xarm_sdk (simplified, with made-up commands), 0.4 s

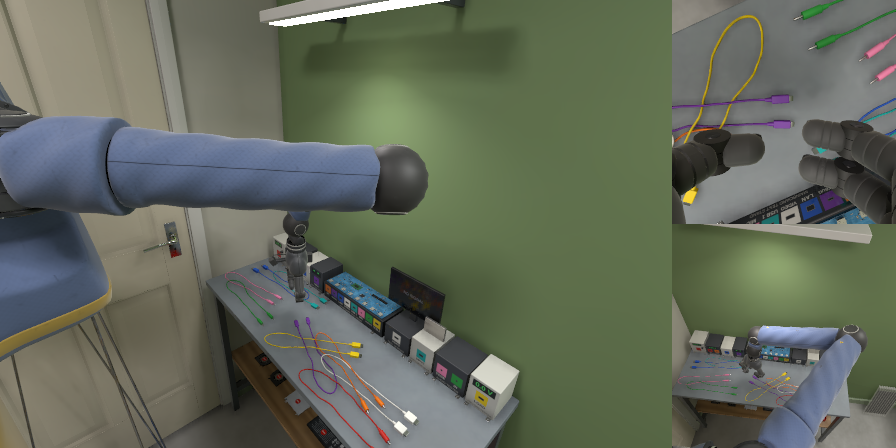R 652 -183 146, 6 9 -99, 57 81 11, 26, tips 0 -26 159, 15 23 160, -15 23 160. Base. Camera 37 -882 814, 69 60 -41, 66 -75 1
arm.set_servo_cartesian([651.9, -182.6, 146.1, 173.5, -0.2, 144.9])
arm.set_gripper_position(147)
arm.move_thumb(0.0, -26.1, 158.8)
arm.move_index(15.2, 22.7, 160.2)
arm.move_middle(-15.2, 22.7, 160.2)
base.move(0.0, 0.0, 0.0)

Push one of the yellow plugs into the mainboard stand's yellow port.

arm.set_servo_cartesian([659.0, -235.7, 131.8, 172.3, 0.2, 139.8])
arm.set_gripper_position(119)
arm.move_thumb(0.0, -24.3, 159.0)
arm.move_index(15.2, 22.5, 160.0)
arm.move_middle(-15.2, 22.5, 160.0)
